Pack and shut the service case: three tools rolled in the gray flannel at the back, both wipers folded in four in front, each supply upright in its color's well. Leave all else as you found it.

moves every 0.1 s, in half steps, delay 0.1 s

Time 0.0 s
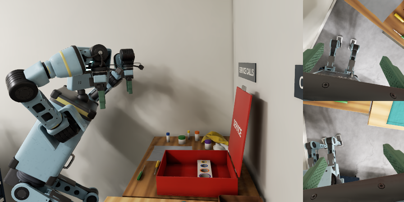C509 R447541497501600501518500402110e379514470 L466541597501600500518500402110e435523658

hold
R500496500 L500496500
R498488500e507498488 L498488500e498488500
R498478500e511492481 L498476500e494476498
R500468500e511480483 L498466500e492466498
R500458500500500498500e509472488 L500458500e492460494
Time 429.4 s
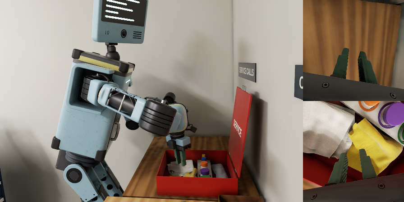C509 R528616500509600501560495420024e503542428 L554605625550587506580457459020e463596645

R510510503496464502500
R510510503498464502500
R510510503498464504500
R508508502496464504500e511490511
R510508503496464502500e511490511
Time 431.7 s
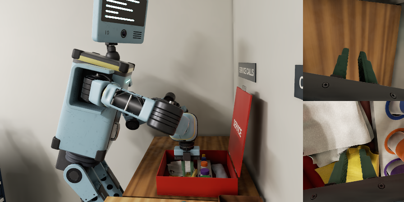C509 R535630501500600500598500481024e509545436 L554605625550587506580457459020e463596645

R500502502
R500502502500500500495
hold
hold
hold
R500500500500500500495
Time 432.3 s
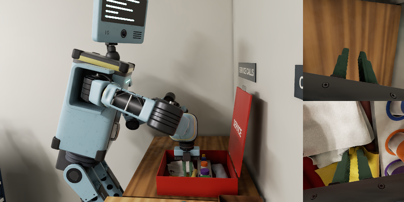C509 R535630502500600500598500481015e509545436 L554605625550587506580457459020e463596645

hold
R500500500500500500497
hold
R500500500500500500495
hold
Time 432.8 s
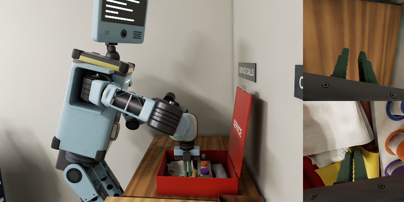C509 R535630502500600500598500481005e509545436 L554605625550587506580457459020e463596645

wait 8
R500498500
R500496500
R500492498
R498488498
R494486500
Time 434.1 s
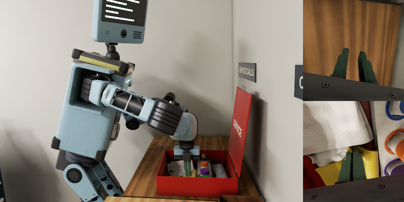C509 R535629502500600500598500481002e509545436 L554605625550587506580457459020e463596645

R488488499500502502500
R480492499
R476494497502500504500
R472496496
R470496498500500504500
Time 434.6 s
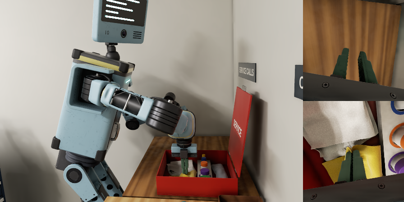C509 R531626501499600500598501480002e507543434 L554605625550587506580457459020e463596645

R470498498500500506500
R470498496502500506500e494494492
R470498496502500504500
R474496497500500504500
R480498499
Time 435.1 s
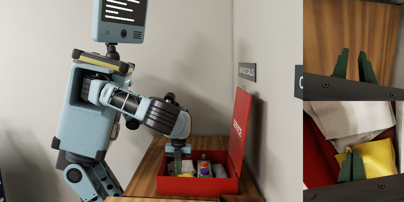C509 R523626500495600501598505481002e505543431 L554605625550586506580457459020e463596645

R488498499500500502500
R494500500
hold
hold
hold
